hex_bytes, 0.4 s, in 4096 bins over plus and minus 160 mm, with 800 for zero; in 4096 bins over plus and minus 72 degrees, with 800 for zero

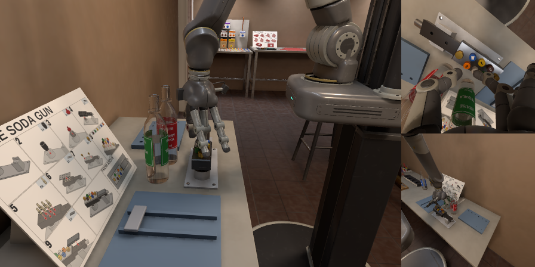R -7 323 760, -3 100 6, 45 6 -89, 23, tips 0 -25 176, 30 125 157, 0 21 177, -30 122 160. Base. Camera 451, 1 39 92, 100 -2 0

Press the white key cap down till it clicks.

7D089B7108027FC7E5A8C80076C8048008008008008BD806800800800800800800
